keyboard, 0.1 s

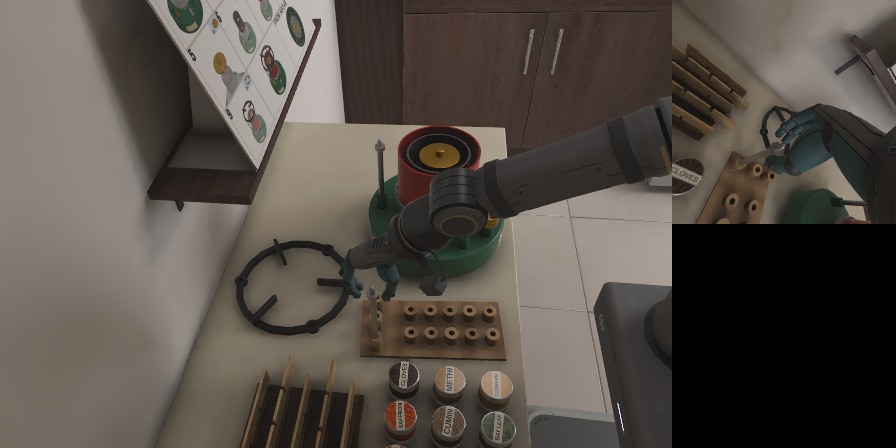R -2 621 468, 0 100 0, -95 0 32, 28, tips 13 19 105, 20 60 105, 6 60 105. Base. Camera 775, -6 71 70, 100 9 0

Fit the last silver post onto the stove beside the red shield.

> x7 thumb 1 6 0 index 0 -5 0 middle 0 -5 0
